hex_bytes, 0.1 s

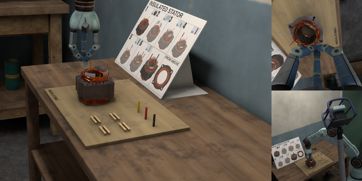R -142 400 1267, 0 100 0, -93 0 38, 0, tips 0 -8 146, 7 5 145, -6 4 147. Base. Camera 1349, 2 37 93, 100 -5 0

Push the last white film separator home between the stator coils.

7FD80880F80580D7D8FF3800800800800800800800800800800800800
